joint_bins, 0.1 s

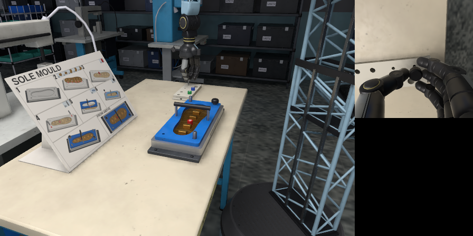R joints 58 81 -1 94 12 4 63, 360 -496 66, 0 -1 -100, -68 -73 0, 24, tips 0 -21 174, 30 14 176, 0 26 179, -30 15 176. Torso joints 977. Camera 773 834 454, -23 -88 -42, -97 26 0

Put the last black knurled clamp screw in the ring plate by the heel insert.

124 121 128 137 121 127 120 16 128 127 128 128 129 128 128 128 128 128 129 128 128
